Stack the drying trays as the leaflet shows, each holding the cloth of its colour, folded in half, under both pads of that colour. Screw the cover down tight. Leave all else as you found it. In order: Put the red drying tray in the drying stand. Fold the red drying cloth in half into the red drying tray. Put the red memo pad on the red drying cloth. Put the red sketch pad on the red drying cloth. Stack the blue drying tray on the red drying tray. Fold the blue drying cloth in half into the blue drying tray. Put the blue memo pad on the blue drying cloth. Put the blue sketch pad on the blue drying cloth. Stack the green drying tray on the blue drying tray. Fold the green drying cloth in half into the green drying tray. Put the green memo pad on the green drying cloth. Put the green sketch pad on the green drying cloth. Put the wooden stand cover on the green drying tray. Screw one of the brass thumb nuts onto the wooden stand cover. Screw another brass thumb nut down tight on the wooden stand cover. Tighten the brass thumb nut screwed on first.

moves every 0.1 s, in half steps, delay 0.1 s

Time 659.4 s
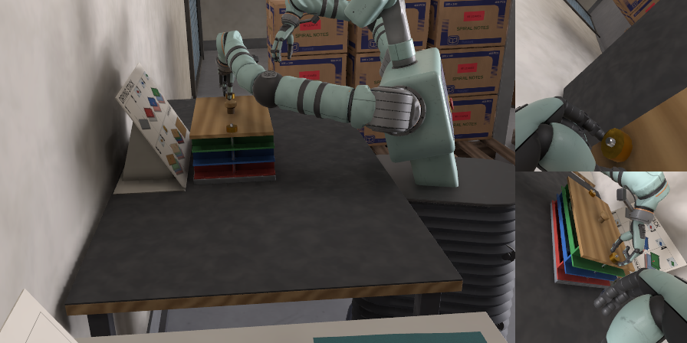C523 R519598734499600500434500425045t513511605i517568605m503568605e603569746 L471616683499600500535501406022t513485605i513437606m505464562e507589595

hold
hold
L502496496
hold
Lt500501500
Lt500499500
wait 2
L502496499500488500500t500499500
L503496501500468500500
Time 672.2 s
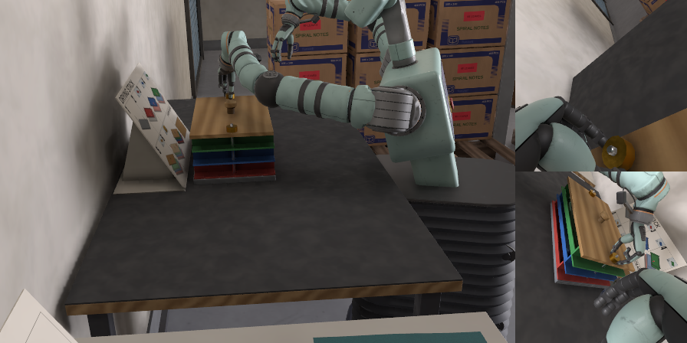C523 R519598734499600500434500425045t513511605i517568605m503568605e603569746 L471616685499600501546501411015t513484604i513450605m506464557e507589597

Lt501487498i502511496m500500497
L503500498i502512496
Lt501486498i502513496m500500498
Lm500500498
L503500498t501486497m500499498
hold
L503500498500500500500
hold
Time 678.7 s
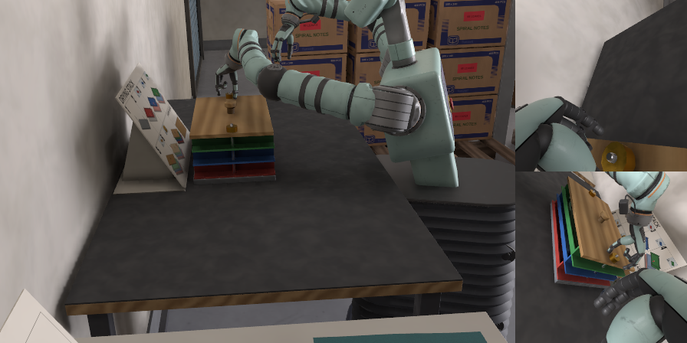C523 R519598734499600500434500425045t513511605i517568605m503568605e603569746 L471616686499600499578501437038t513495605i513427605m506463562e510586600

L503496498500482500500
L505498497500476500500
L505498497500480500500
L503496498500490500500
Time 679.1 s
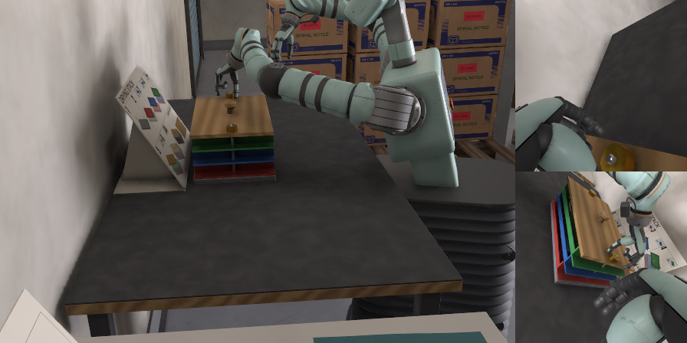C523 R519598734499600500434500425045t513511605i517568605m503568605e603569746 L471616686499600499585500448038t513495605i513427605m506463562e511585602

hold
hold
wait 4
Lt500496500i500505500
hold
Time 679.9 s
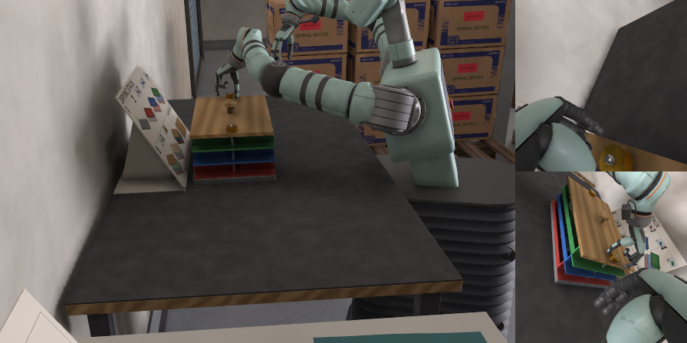C523 R519598734499600500434500425045t513511605i517568605m503568605e603569746 L471616686499600499587500450036t513495605i513428605m506463562e511585603

Li500505500
Lt500497500i500505500
Lt500497500i500505500
Lt500496500i500505500
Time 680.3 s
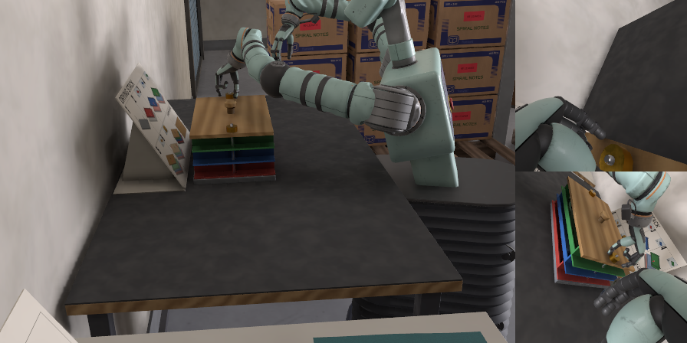C523 R519598734499600500434500425045t513511605i517568605m503568605e603569746 L471616686499600499587500450029t513491605i513435605m506463562e511585603

Lt500501500i500505500
Li500505500
Li500505500
Li500505500
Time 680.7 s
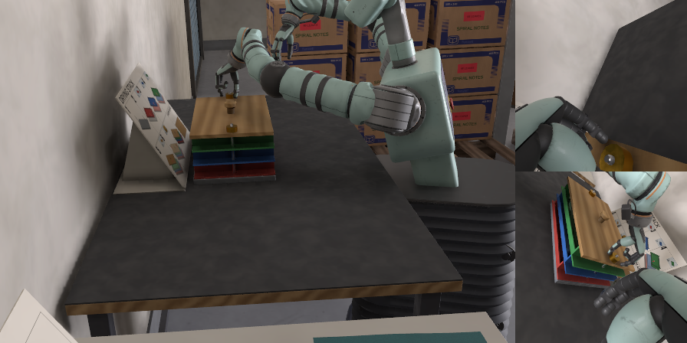C523 R519598734499600500434500425045t513511605i517568605m503568605e603569746 L471616686499600499587500450027t513492605i513441605m506463562e511585603

Li500505500
Li500505500
Li500505500
Li500505500
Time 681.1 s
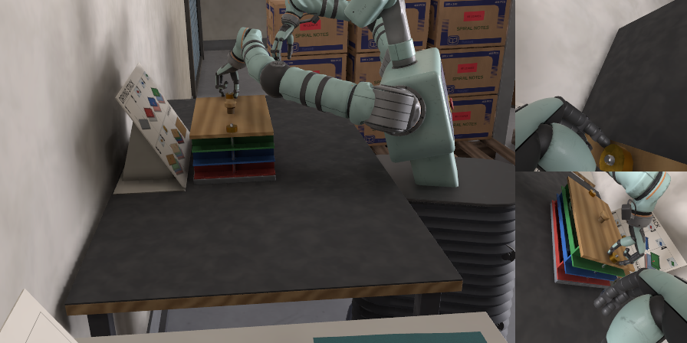C523 R519598734499600500434500425045t513511605i517568605m503568605e603569746 L471616686499600499587500450024t513492605i513446605m506463562e511584603

Li501505500
Li501506500
Li501506500
Li501506500
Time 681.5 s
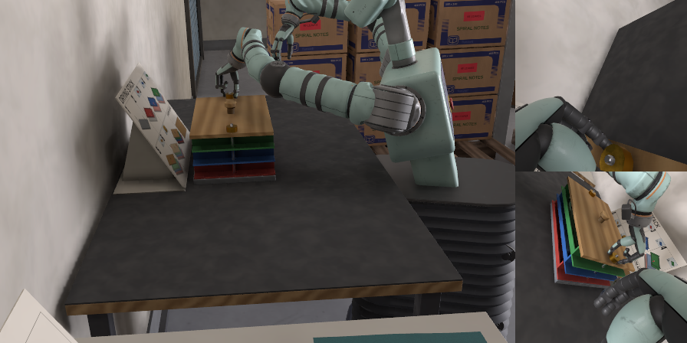C523 R519598734499600500434500425045t513511605i517568605m503568605e603569746 L471616686499600499587500450022t513492605i514452606m506463562e511584603

Lt500497500i500503499
Lt500491499i501507497m500500499
L505500497t501486499i502512495m500500497
Lt501484498i503514494
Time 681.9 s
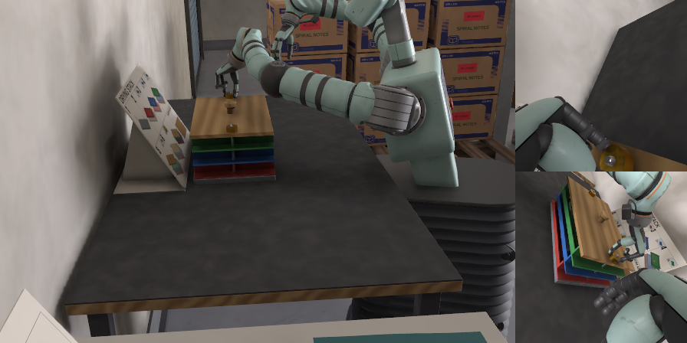C523 R519598734499600500434500425045t513511605i517568605m503568605e603569746 L471616686499600499587500450018t513490605i514454606m506463561e511585603

L502498496i502513494m500500497
Lm500500497
L503500498
Lm500500497
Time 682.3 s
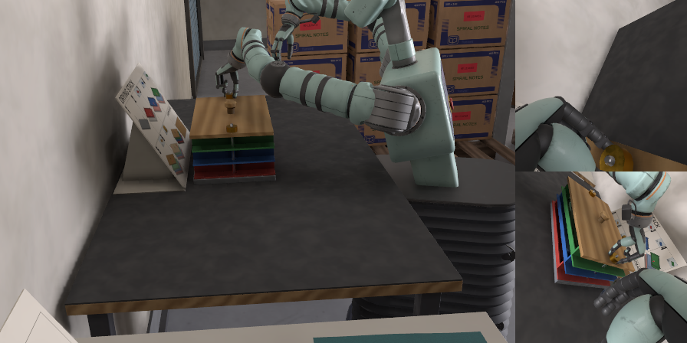C523 R519598734499600500434500425045t513511605i517568605m503568605e603569746 L471616686499600499587501450018t511489605i514454606m506463557e511585603

hold
hold
Lm500500498
L502500496
hold
Lm500499499
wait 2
L502500496500514500500
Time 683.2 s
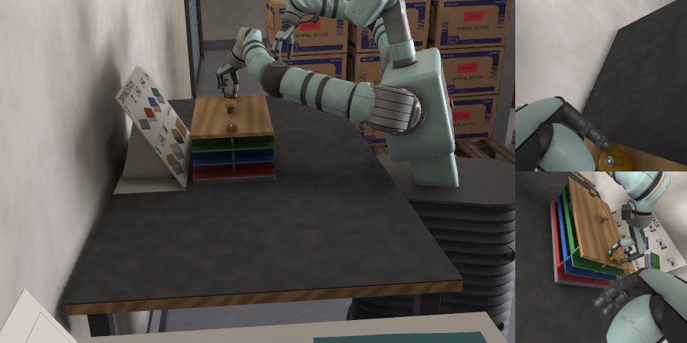C523 R519598734499600500434500425045t513511605i517568605m503568605e603569746 L471616686499600499587501450019t511489605i514454606m506462553e511585603

L502500496500538500500
L502500496500554500500
L502500496500560500500t499486498
L502500496500562500500
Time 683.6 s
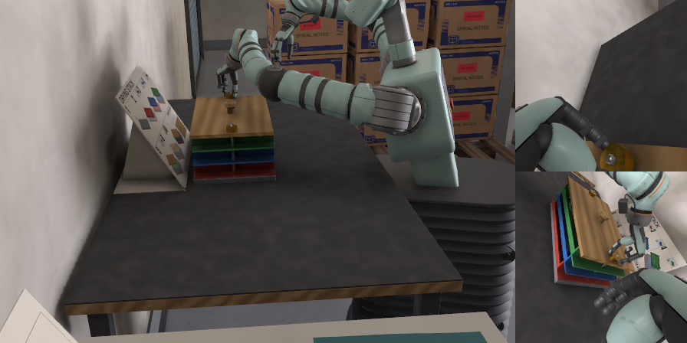C523 R519598734499600500434500425045t513511605i517568605m503568605e603569746 L471616686499600499568501427018t515489605i514454606m506462553e509588599

L501500494500562500500
L500500493500548500500t496486498
L497500492500524500500
Lt494487498
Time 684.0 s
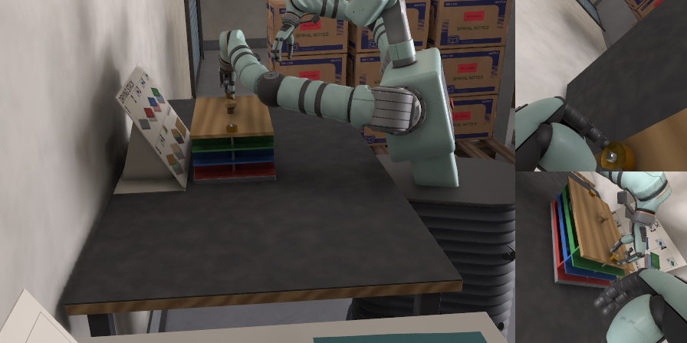C523 R519598735499600500434499425045t513511605i517568605m503568605e603569746 L471616687499600500536501407018t516488605i513453606m506462553e509590599

L500500493
Lt492487498i503515494
hold
L502498496500500500500t496494499i501508497
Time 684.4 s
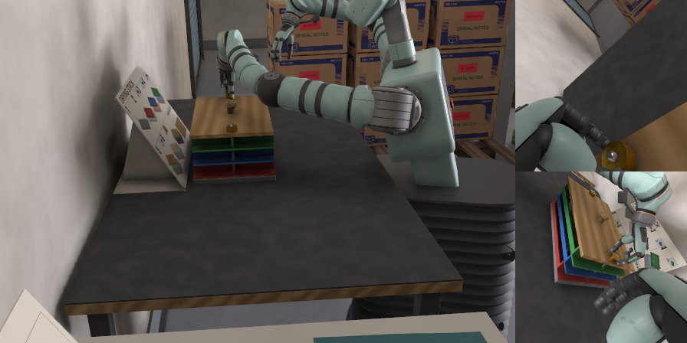C523 R519598734499600500434500425045t513511605i517568605m503568605e603569746 L471616686499600500535501406018t516488605i515453606m506462553e509590599

Lt501500500i498501500
Lt501501500i498499500
Lt501501500i499498500
Lt500502500i499498499
Lt500503500i500497500
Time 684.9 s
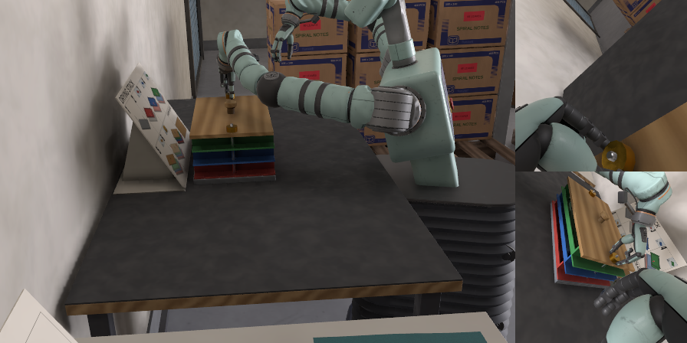C523 R519598734499600500434500425045t513511605i517568605m503568605e603569746 L471616687499600500535501406021t517490605i513451606m506462553e509590600

Lt498507500i499487499m500501503
Lt498510500i500475498
Lt497513500i500477499m500501506
Li500487500m499501506
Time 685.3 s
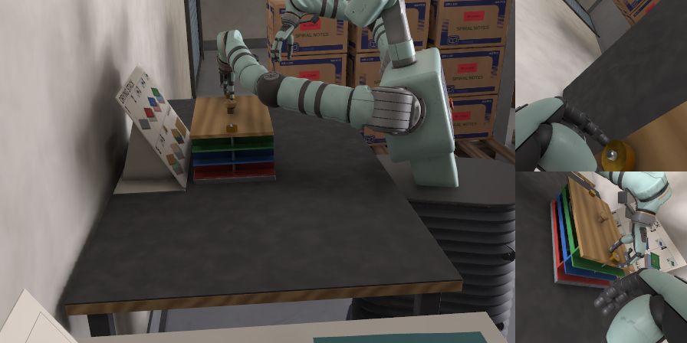C523 R519598734499600500434500425045t513511605i517568605m503568605e603569746 L471616686499600500535500406038t515498605i513433605m506463556e509590600

Lt498503499i500497500m499500505
Li500501500
Lt500497500
Lt500497500m500500501
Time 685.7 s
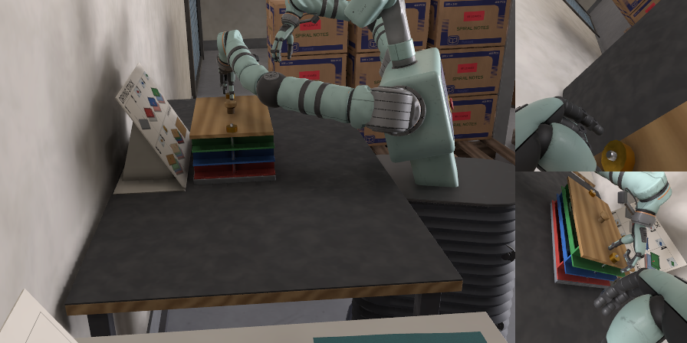C523 R519598734499600500434500425045t513511605i517568605m503568605e603569746 L471616686499600500535501406043t513501604i513427605m505464562e509590600

Lt500496500
Lt500495500
Lt500495500
Lt500496500
Lt500497500
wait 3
L504496495500486500500
